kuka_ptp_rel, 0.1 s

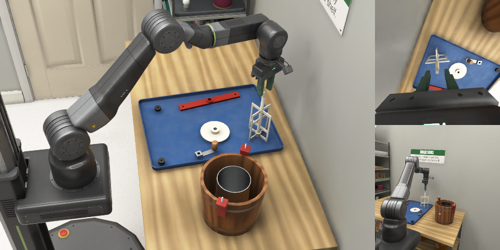R joints -19 57 39 0 84 77, 733 159 1035, 0 0 -100, -85 -53 0, 35. Torso joints 492. Base. Camera 255 -1119 2204, 11 69 -71, 99 -15 1

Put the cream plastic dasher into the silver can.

PTP_REL {A1 -0.04, A2 0.10, A3 0.26, A4 0.00, A5 -0.36, A6 0.04}
